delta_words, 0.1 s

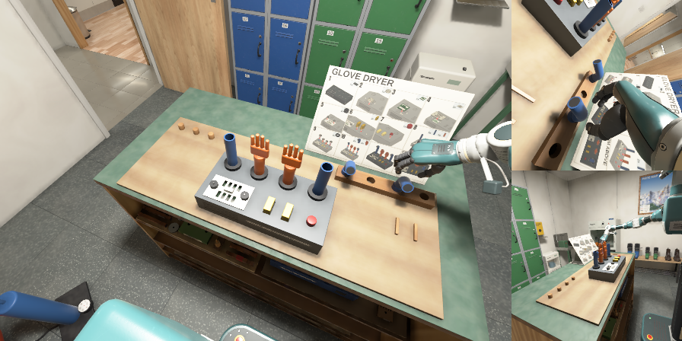R 448 533 411, 9 97 24, -92 -1 39, 42, tips 15 19 124, 24 76 126, 6 75 125, -10 40 66, -22 39 60. Base. Camera 659, 0 79 62, 100 0 0

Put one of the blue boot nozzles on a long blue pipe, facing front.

R right 3 down 18 tipaway 0t500500500i500500499m500500500r500500499l500500500 B500500500
